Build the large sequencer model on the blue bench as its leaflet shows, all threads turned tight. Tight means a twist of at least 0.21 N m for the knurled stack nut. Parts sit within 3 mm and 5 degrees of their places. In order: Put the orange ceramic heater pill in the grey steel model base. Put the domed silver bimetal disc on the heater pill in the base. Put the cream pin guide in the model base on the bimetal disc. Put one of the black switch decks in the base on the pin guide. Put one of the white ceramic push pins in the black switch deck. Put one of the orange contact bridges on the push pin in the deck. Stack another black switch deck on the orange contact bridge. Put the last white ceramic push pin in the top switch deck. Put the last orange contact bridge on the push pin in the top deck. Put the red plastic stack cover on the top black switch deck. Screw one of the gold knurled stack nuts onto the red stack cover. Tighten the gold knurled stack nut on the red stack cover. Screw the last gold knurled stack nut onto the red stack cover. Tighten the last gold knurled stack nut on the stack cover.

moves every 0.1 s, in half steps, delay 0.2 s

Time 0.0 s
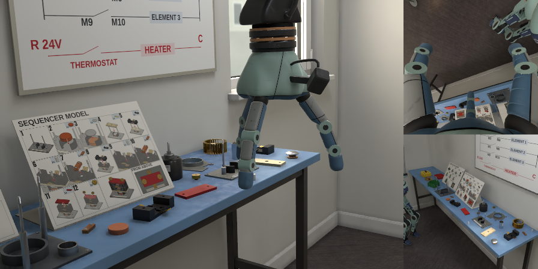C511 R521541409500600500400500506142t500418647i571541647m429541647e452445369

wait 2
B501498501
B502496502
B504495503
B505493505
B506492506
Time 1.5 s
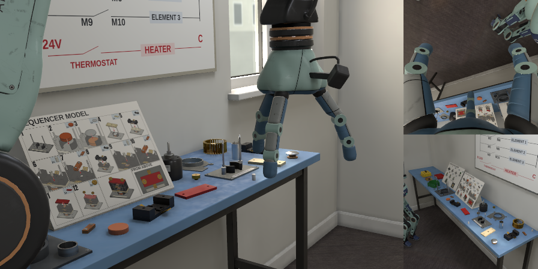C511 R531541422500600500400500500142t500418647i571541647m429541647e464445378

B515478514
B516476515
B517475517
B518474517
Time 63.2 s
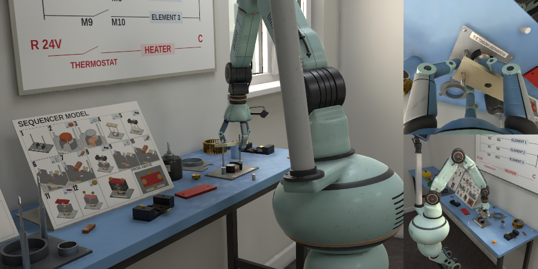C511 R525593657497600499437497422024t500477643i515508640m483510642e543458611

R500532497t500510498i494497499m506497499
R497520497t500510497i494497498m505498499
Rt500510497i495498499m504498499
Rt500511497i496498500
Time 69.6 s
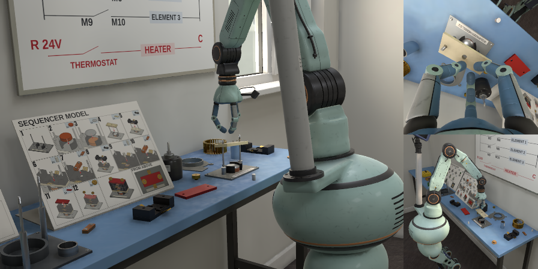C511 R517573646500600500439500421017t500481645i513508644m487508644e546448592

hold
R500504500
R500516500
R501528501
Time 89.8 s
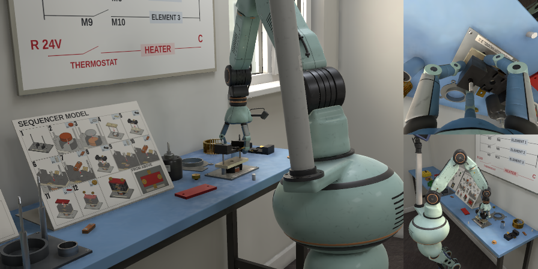C511 R526594660499600499440498420042t500481645i533516645m472513645e542460614

hold
hold
Ri478495493m518496494
R500500500
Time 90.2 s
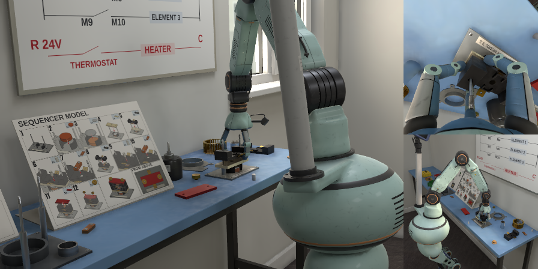C511 R526597660499600499440499420042t500481644i533516646m472514645e542461615

Ri477495493
hold
Rt500506497
Rm519496494
R500498500t500506498
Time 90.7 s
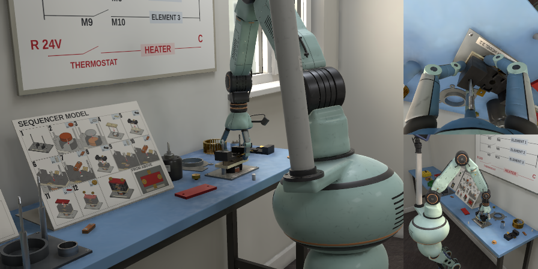C511 R526597660499600499440499420042t500481644i533517646m472514645e542461615

hold
Rt500505498
Ri478493493m518494494
R497500500t500502499i489497497m509498497
R496498499t500499500i500500501m500501500
R496498499t500498500i502501500m498501500
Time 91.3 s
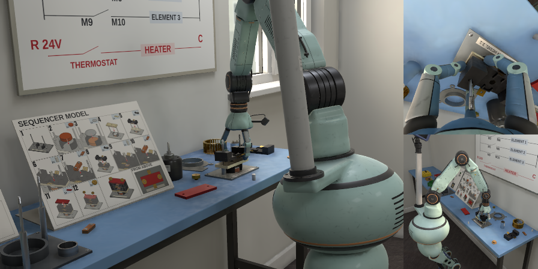C511 R527597660499600499440499420043t500481644i533517646m471514645e542461615

Rt500496500i503503500m497502500
Rt500482501i508507500m491507501
Rt500479501i509508500m491508501
Rt500485501i504504500m496504501
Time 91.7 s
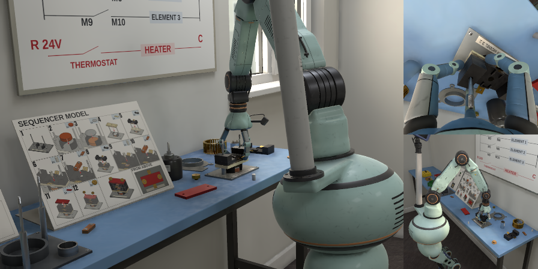C511 R526597660499600499440499420055t500473645i538520646m467517645e541461615

Rt500495500i498500500m501500500
Rt500500501i494497500
Ri494497500
R500488500m501500500
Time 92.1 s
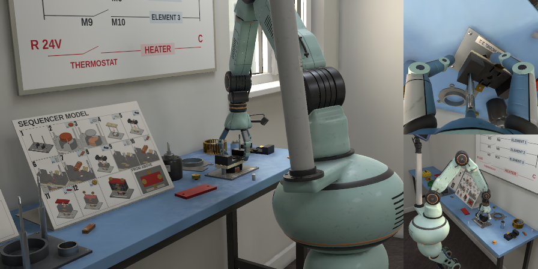C511 R526597660499600499440498420070t500459646i540523646m463520646e541461615

R500468500
R500444500
R500422500
R501412499
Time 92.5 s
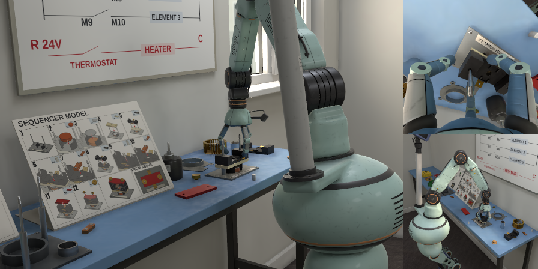C511 R526590660499600499439499420067t500459647i537521646m464520646e543457611

R501414499
R500438500
R500472500
hold
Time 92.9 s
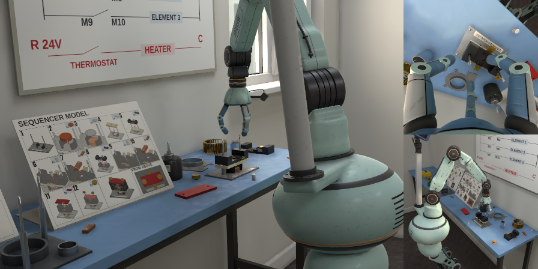C511 R526573659499600499439499420067t500459647i536521646m464521646e548450600

hold
R504506481500504500500t500508499i494497500m506497500
R509512459500512500500t500512499i490494500m510494500
R515528437500522500500t500512500i490494500m510494500
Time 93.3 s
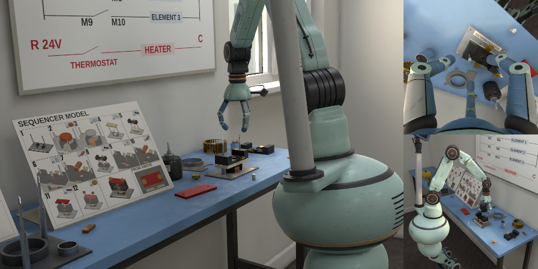C511 R526573658499600499439498421064t500461647i535520646m465520646e548450599

R519546424500532500500t500511500i490494500m510494500
R522558416501540499500t500510500i490494500m510495500
R523562412501544499500t500505500i496498500m504498500
R521564413499542499500t500503500i496498500m504498500
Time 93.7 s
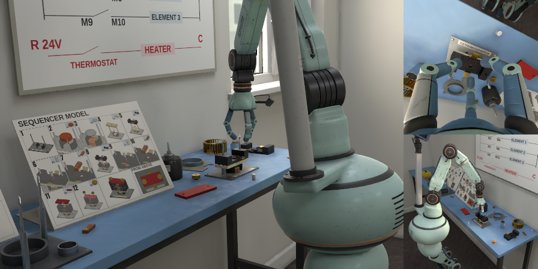C511 R530582643499600500422499437034t500476646i523513647m478513646e548448595

R519562422499534499500t500502499i497498499m503498499
R514552444500522500500t500507497i490494496m509495496
R509540464500514500500t500502499i497498499m503498499
R505522483t500506498i492496497m507496497
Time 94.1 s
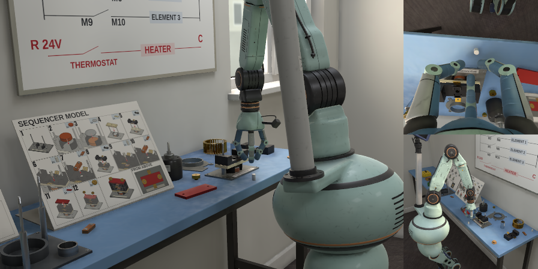C511 R535595626500600500409500459022t500481645i517510645m483510645e545450598

Rt500499501i500500501m499500501
R500500500t500503499i495497498m505497498
Rt500495502i505503503m495503503
R499504501
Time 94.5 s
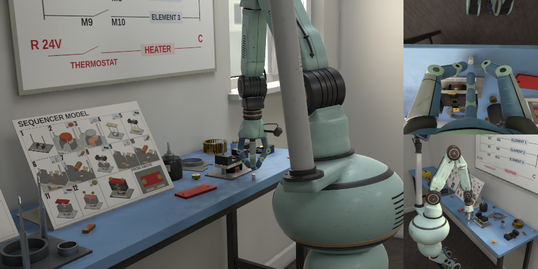C511 R535598624500600500408500461013t500484644i512507644m488507644e544452600

R500516500
R500530500
R499534499
R499528499
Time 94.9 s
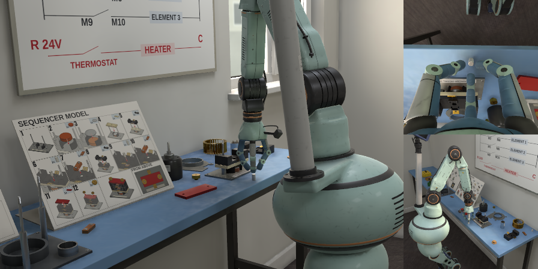C511 R535601624500600500408500461024t500480646i517510647m483510646e542454604

R501514499
hold
hold
hold
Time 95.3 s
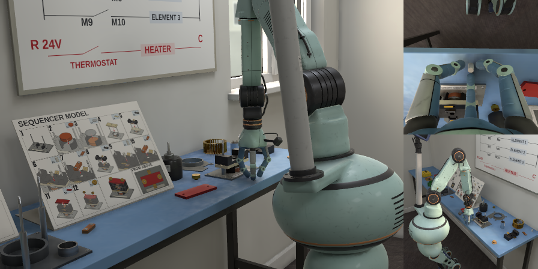C511 R535605624500600500408500461024t500479646i517510647m483510646e540457608

Rt500504500i495497500m504498500
hold
Rt500504500i495497500m504497500
Rt500504501i495497500m504497500
Rt500504501i495497500m504497500
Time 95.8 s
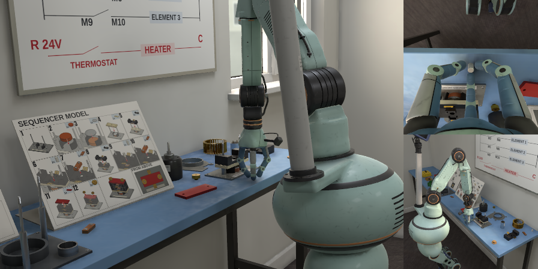C511 R535605624500600500408500461017t500483646i513508647m486509647e540457608

Rt500505500i495497500m505498500
Rt500506500m505497500
Rt500504498i495497497m504498498
Rt500506496i491495494m508495494
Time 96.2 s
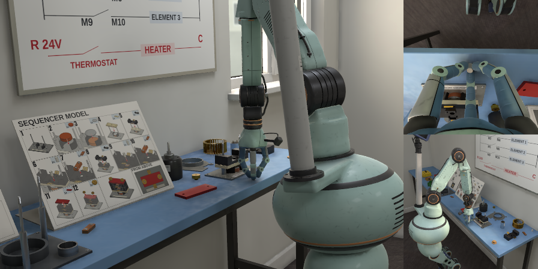C511 R535605624500600500408500461009t500487647i510506648m489506647e540457607

Rt500507495i490494493m509495493
Ri491495494
Ri492495495m508496496
hold
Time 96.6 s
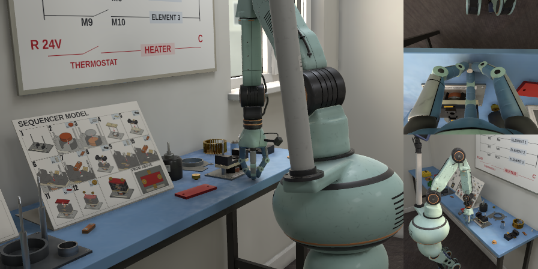C511 R535605624500600500408500461007t500487647i509505647m489506646e540457608

hold
R500498500
R500494500
R500490500
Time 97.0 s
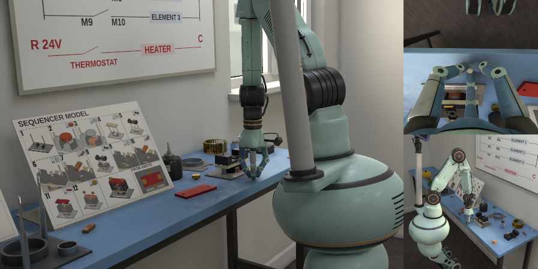C511 R535605624500600500408500461007t500488646i509505647m489506646e540457607

R500486500
R499482501
R499474504
R495458511
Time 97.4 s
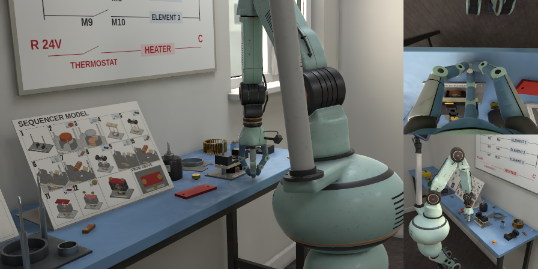C511 R535602624500600500408500461007t500488646i509505647m489506646e541454604

R485444524
R468442555
R450448582500502500500
R445466594
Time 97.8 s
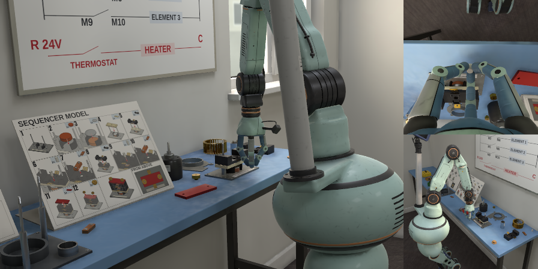C511 R531591630500600500408500461007t500488646i509505647m489506646e546449596

R447484588
R462508561
R480524533
R493520513
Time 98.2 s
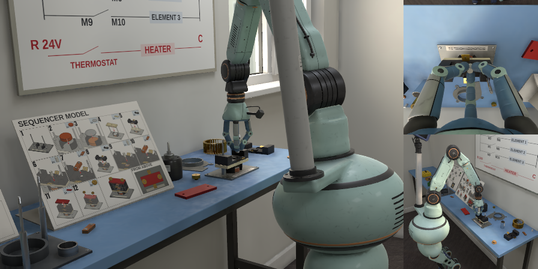C511 R521587647500600500408500462007t500488646i509505647m489506646e542453603

hold
hold
hold
hold
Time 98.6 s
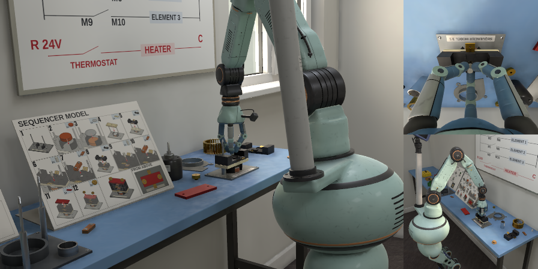C511 R520590649500600500408500462007t500488646i509505647m489506646e541455605

R499504501
R497508500
R499510499
R500512500
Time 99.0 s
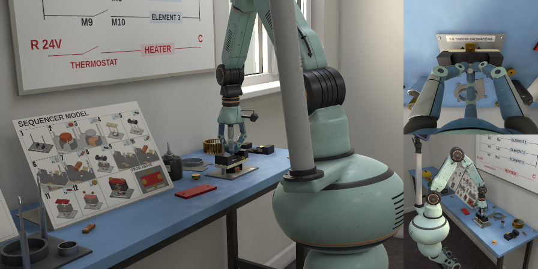C511 R520591649500600500408500462007t500488646i509505647m489506646e540455606

R500512500
R500512500t500506497m508494495
R500510497
R500508497500502500500
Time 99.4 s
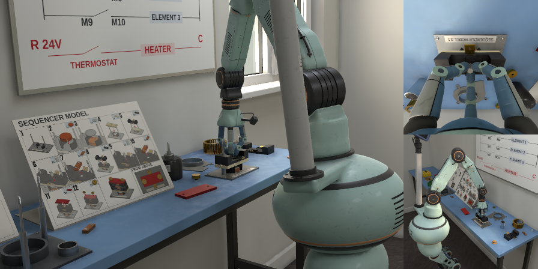C511 R520593649500600500408500462007t500488646i509505646m489506646e539457607

R501506499
R500500500500500500500
R500498500
hold
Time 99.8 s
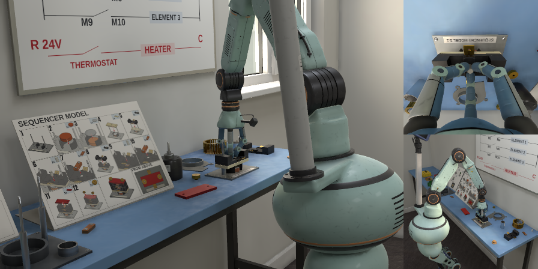C511 R520594649500600500407500462007t500488646i509506646m489506646e539457608

hold
hold
hold
Rt500504499i495496497m506497497
Rt500501500i499499500m501499500
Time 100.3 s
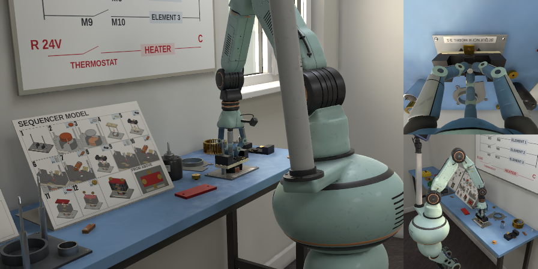C511 R520594649500600500407500462007t500488646i509506646m489506646e539457607

Rt500498500i501501500m499501500
Rt500496500i503502500m497502500
Rt500496499i503502499m497502499
Rt500496500
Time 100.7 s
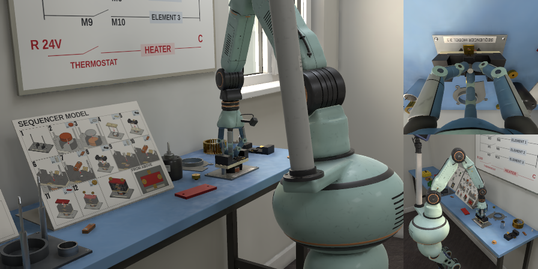C511 R519594649500600500407500462011t500487646i510507647m487507647e539457607

Rt500496501m499500500
Ri501500500
Rt500496502
R501500501t500495502
hold
R501498501t500494502
Rt500495502
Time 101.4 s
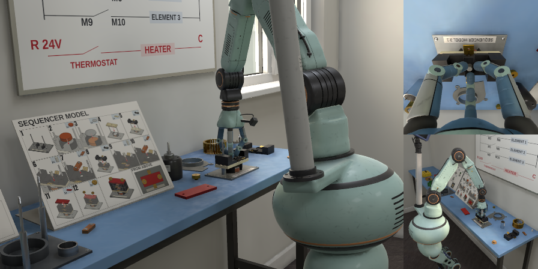C511 R520593649500600500407500462015t500484645i513508646m485508646e539457607

R500500500i501501500
Rt500502500i502501500m500501500
Ri502501500
hold
Rt500502500i499499500m501499500
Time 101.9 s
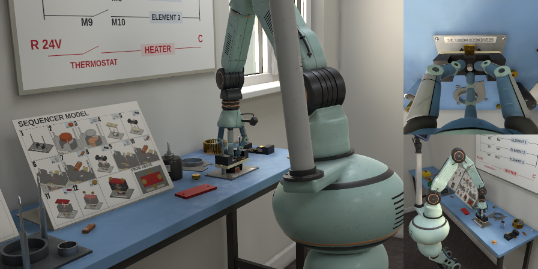C511 R520593649500600500407500462018t500481647i514509646m485508646e539457607

R498502496t500505498i495496498m505497498
R498502493t500501500i500499500m500500501
R503502497m499501501
R506502500t500501500i502501501
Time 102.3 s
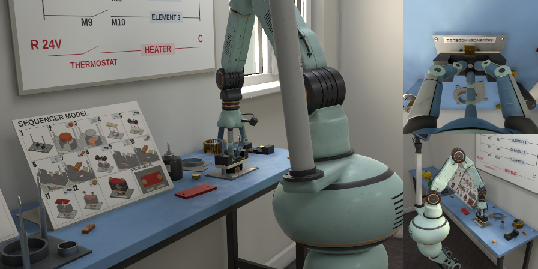C511 R519593649500600501407500462015t500482647i513508646m488507646e539456607

R506502503t500501500
R503500506
R499500507
R495500506i499499500
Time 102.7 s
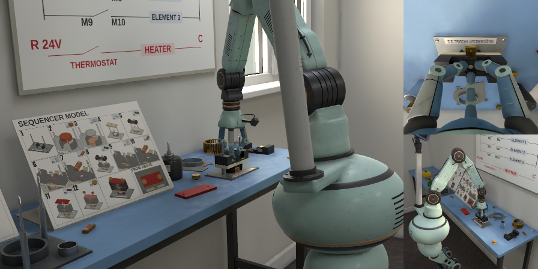C511 R520594649500600500407500462017t500484647i515509647m486508647e540457607

R493500502
R493502499
R496500496
R498500493
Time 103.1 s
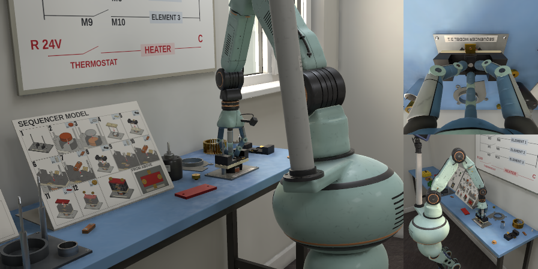C511 R519594650500600500407500462017t500484647i514508647m486508647e539457608

R501500493
R504500496
R506500497
R506500500
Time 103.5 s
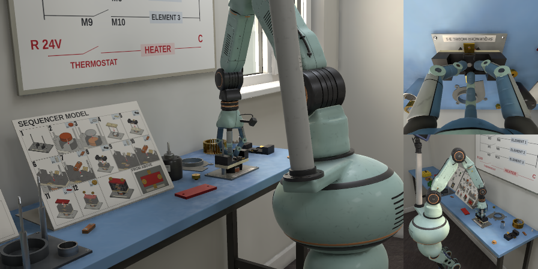C511 R519594649500600501407500462016t500484647i514508647m486508647e539457607

Rt500499500
Rt500498500
hold
hold
R501476499t500496501i502501500m498501500
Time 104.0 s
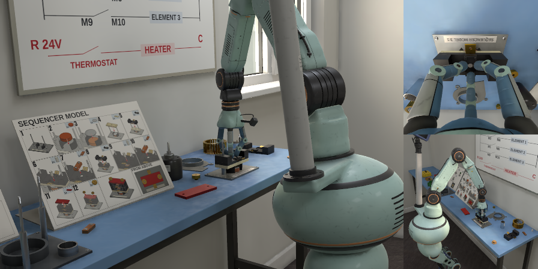C511 R519594649500600501407500462016t500484646i514508647m486508647e539457607

R500448500t500493501i507503500m494503500
R501424499t500495500
R498416496i504502500
R485428483499496499500
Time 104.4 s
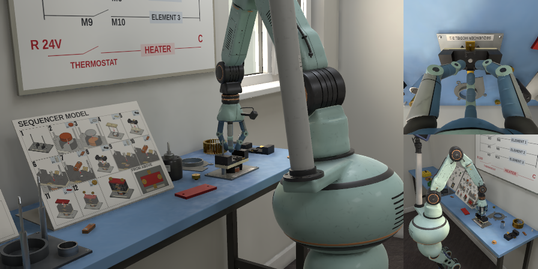C511 R520581649500600501407500462028t500478647i519511647m481511647e543452601

R471452464497494500500
R452474441499490501500
R437490421500486500500
R428502413499482499500
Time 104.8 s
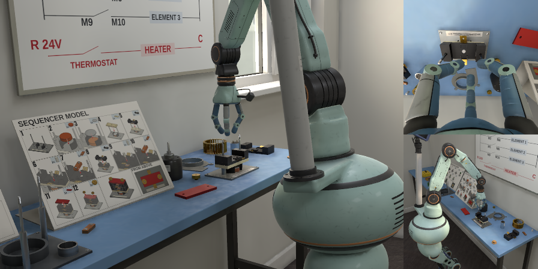C511 R512572639500600501410500457029t500478646i520511647m480511647e546447590

R427512409497480500500
R424516409499480501500
R425520407499478501500
R425522407499476501500
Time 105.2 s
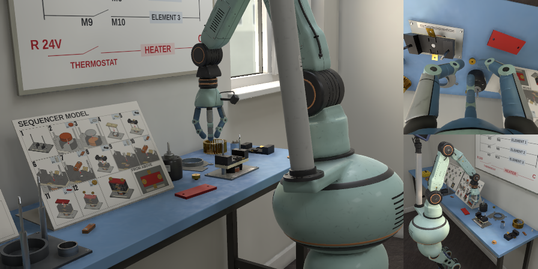C511 R498573622500600501416501446029t500478646i520511647m480511647e543446584

R424524406499474501500
R424524409499474501500
R424526406497474500500
R424526409497474500500
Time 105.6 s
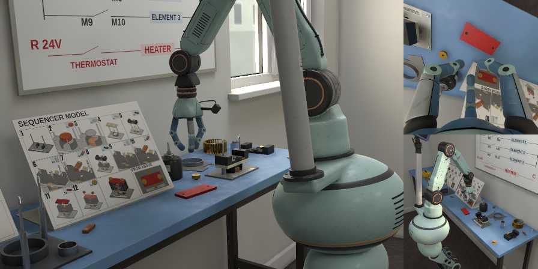C511 R482578602501600501428501431029t500478646i520511647m480511647e534449581

R422528408497474503500
R425528407497474503500
R425526407499474501500
R424526406499474501500
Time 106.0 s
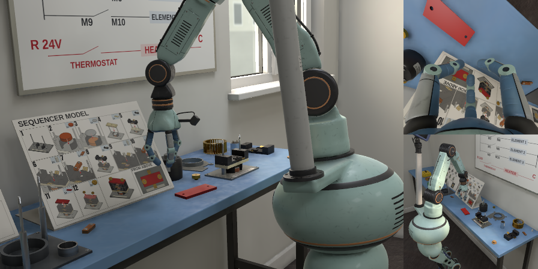C511 R466584582501600501442501418029t500478646i520511647m480511647e521454576

R424528406499474501500
R425528407497476500500
R424526409499478501500
R425528410499480501500
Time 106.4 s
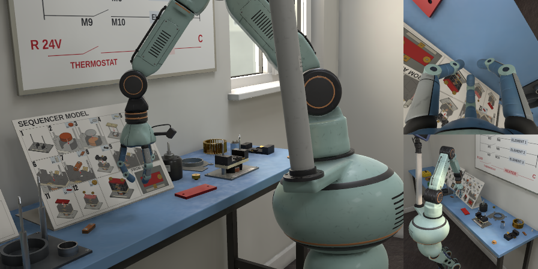C511 R450589561501600501459501409029t500478646i520511647m480511647e508463568

R425528410499480501500
R428530413499482501500
R437530421499486501500
R452530441499492501500
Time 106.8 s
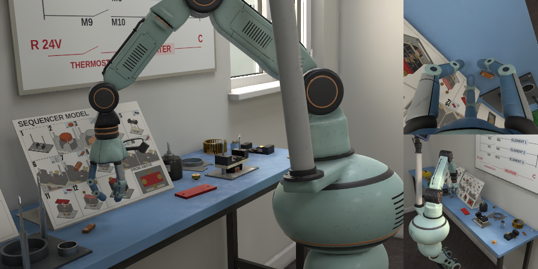C511 R434595542501600501472501404029t500478646i520511647m480511647e497474558

R468526461497496503500
R482516481
R494506495499498501500
hold
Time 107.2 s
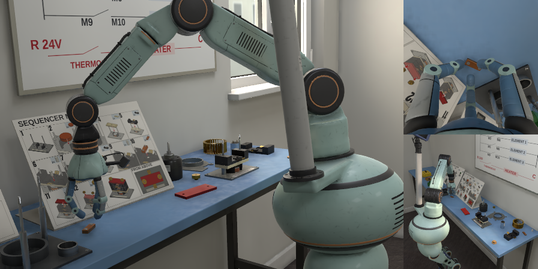C511 R426600532501600500476500403029t500478646i520511647m480511647e491483552

hold
R499502501
R497506503500498500500
R499510504500496500500
R499510504500496500500
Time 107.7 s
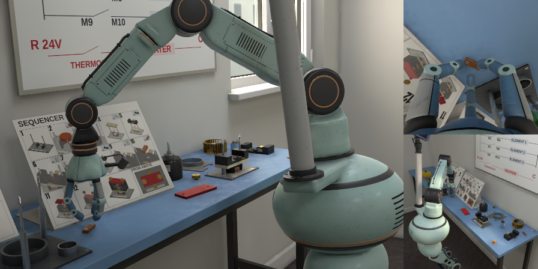C511 R426600532500600500477500403029t500478646i520511647m480511647e491483552

R500510503500496500500
R500510503
R500510503500498500500
R500510500
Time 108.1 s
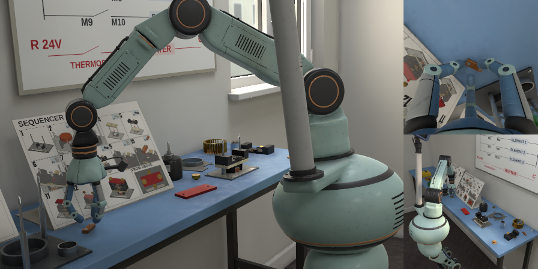C511 R426603533500600500480500402029t500478646i520511647m480511647e490484553

R500510500
R500512500
R500512500
R500510500
